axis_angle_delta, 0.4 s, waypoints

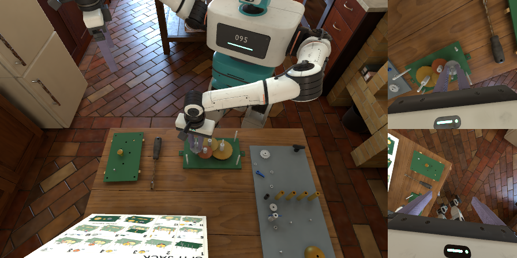R 450 -361 357, -1 0 -100, -68 -73 0, 128. L 490 -7 77, 0 0 -100, 20 -98 0, 23. Base. Camera 844 210 812, -47 -30 -83, -49 87 -3

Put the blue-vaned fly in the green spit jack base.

right position: 0.0 0.0 0.0
left position: 0.5 1.5 10.6; rotation: -0.04 -0.04 -1.00 3.0
